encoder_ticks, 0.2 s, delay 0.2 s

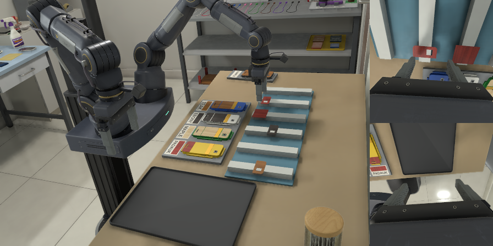R joints 8 2 -23 90 -17 78 -29, 340 -466 228, 0 0 -100, 1 -100 0, 110. L joints -10 47 -1 75 -22 63 20, 566 146 65, 0 0 -100, 1 -100 0, 73. Torso joints 483. Base. Camera 866 -1118 712, -40 77 -50, 91 38 -14
2137,2066,1786,3074,1857,2936,1716,110,1937,2579,2039,2905,1801,2764,2280,73,483,0,0,2048

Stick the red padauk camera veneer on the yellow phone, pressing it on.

2136,2066,1787,3074,1857,2936,1716,110,1962,2595,2036,2881,1802,2762,2255,73,483,0,0,2048
